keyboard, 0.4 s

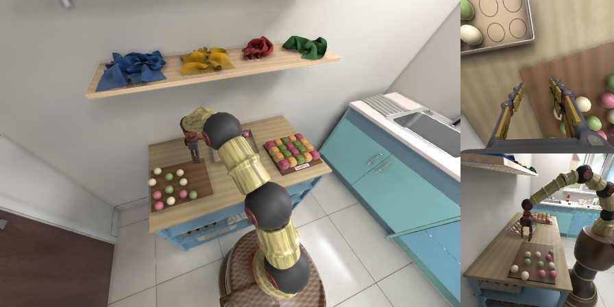R -212 793 620, 0 100 0, 8 0 -100, 56. Base. Camera 1742, 0 77 63, 100 0 0

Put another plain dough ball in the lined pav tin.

> a75 f2 s54 e12
